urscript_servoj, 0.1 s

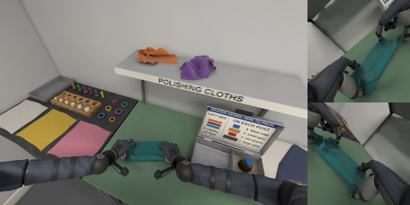R joints 33 35 -82 105 -14 -55 78, 467 -61 27, 25 8 -97, 92 28 26, 56, tips 15 11 125, 25 83 126, 6 81 126, -10 40 64, -22 40 57. L joints 48 48 -98 105 -14 -37 88, 483 133 27, 23 -12 -97, -87 42 -26, 58, tips 15 -11 125, 26 -83 127, 6 -84 126, -10 -40 64, -22 -40 56. Torso joints 804. Head 0 43. Camera 134 0 720, 73 0 -68, 0 -100 0
servoj([0.5685, 0.6193, -1.4273, 1.8373, -0.2410, -0.9652, 1.3557]) # right
rq_move(105) # right
set_thumb([0.015, 0.011, 0.125]) # right
set_index([0.025, 0.083, 0.126]) # right
set_middle([0.006, 0.081, 0.126]) # right
set_ring([-0.010, 0.040, 0.064]) # right
set_little([-0.022, 0.040, 0.057]) # right
servoj([0.8429, 0.8421, -1.7177, 1.8247, -0.2510, -0.6506, 1.5387]) # left
rq_move(102) # left
set_thumb([0.015, -0.011, 0.125]) # left
set_index([0.026, -0.083, 0.127]) # left
set_middle([0.006, -0.084, 0.126]) # left
set_ring([-0.010, -0.040, 0.064]) # left
set_little([-0.022, -0.040, 0.056]) # left
set_torso([0.804])
set_head([0.0001, 0.7498])

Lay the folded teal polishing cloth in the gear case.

servoj([0.5658, 0.6214, -1.4269, 1.8438, -0.2432, -0.9692, 1.3553]) # right
rq_move(66) # right
set_thumb([0.015, 0.003, 0.124]) # right
set_index([0.024, 0.090, 0.126]) # right
set_middle([0.006, 0.090, 0.125]) # right
set_ring([-0.010, 0.040, 0.066]) # right
set_little([-0.021, 0.040, 0.058]) # right
servoj([0.8424, 0.8468, -1.7168, 1.8346, -0.2496, -0.6554, 1.5367]) # left
rq_move(66) # left
set_thumb([0.015, -0.004, 0.124]) # left
set_index([0.024, -0.090, 0.126]) # left
set_middle([0.006, -0.089, 0.125]) # left
set_ring([-0.010, -0.040, 0.065]) # left
set_little([-0.022, -0.040, 0.058]) # left
